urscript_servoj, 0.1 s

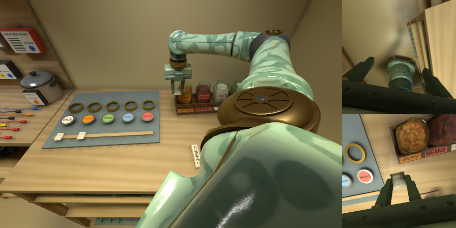R joints 73 91 -77 93 120 -99 87, 353 -577 168, -1 0 -100, -82 -57 1, 30. L joints 62 -23 21 65 40 -164 66, 570 149 186, -3 0 -100, 0 -100 0, 110. Torso joints 400. Base. Head -59 45. Camera 87 -70 580, 36 -61 -70, -86 -51 0
servoj([1.2755, 1.5931, -1.3482, 1.6174, 2.0943, -1.7203, 1.5142]) # right
rq_move(187) # right
servoj([1.0832, -0.4072, 0.3588, 1.1336, 0.7046, -2.8619, 1.1537]) # left
rq_move(0) # left
set_torso([0.400])
set_base([0.000, 0.000, 0.0000])
set_head([-1.0349, 0.7794])

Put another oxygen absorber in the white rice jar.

servoj([1.2586, 1.6771, -1.3486, 1.5390, 2.1388, -1.7087, 1.3376]) # right
rq_move(191) # right
servoj([1.0832, -0.4069, 0.3577, 1.1333, 0.7044, -2.8612, 1.1537]) # left
set_base([0.000, 0.000, 0.0001])
